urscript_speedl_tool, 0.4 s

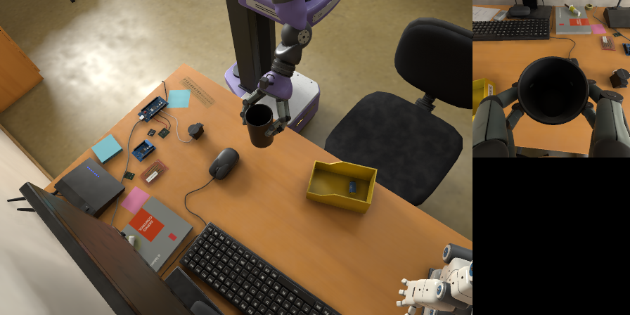R -35 800 527, -42 69 -59, -82 0 58, 56, tips 19 -34 146, 18 38 146, -18 41 146, -18 -37 146. Camera 923, -11 87 47, 99 13 0

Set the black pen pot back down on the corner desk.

speedl(in_tool([-0.088, 0.004, 0.082, 0.00, -0.01, 0.00]), a=5)
rq_move(172)
set_thumb([0.000, -0.013, 0.003])
set_index([0.000, 0.020, 0.012])
set_middle([0.000, 0.020, 0.010])
set_ring([0.000, -0.020, 0.010])
